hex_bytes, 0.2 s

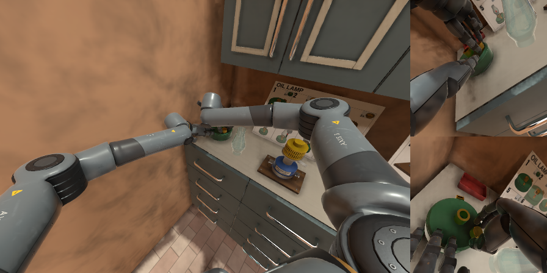R 103 459 593, 3 100 3, 81 -4 58, 33, tips 16 22 124, 26 71 125, 6 71 124, -13 40 62. L -25 506 537, 7 99 9, -62 11 -78, 29, tips 58 -103 74, 34 -144 95, 6 -152 101, -22 -144 97. Base. Head -16 41. Camera 533, 0 66 75, 100 0 0

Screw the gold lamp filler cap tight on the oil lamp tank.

7FC7EE7F77FA823428A7A7F680C800800800800800800800801805811800800800800800800DB780080080080080080080080080D800800800800800800800800
